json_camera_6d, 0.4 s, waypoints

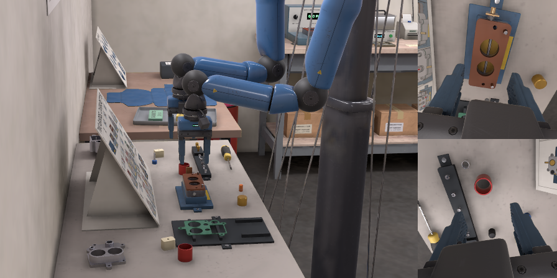R -85 -16 2117, -2 96 29, -99 2 -13, 61. L -43 57 1906, -2 95 30, 99 -2 13, 60. Base. Camera 746, 2 -95 -30
{"right": {"position": [-0.085, -0.016, 2.117], "rotation": [0.131, 0.293, -0.947, -0.991, 0.020, -0.131], "gripper": 0.061}, "left": {"position": [-0.043, 0.057, 1.906], "rotation": [-0.128, -0.297, 0.946, 0.992, -0.017, 0.129], "gripper": 0.060}, "base": [0.000, 0.000, 0.000]}

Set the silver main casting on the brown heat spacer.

{"right": {"position": [-0.085, -0.016, 2.117], "rotation": [0.131, 0.293, -0.947, -0.991, 0.020, -0.131], "gripper": 0.061}, "left": {"position": [-0.043, 0.054, 1.905], "rotation": [-0.128, -0.297, 0.946, 0.992, -0.018, 0.129], "gripper": 0.060}, "base": [0.000, 0.000, 0.000]}
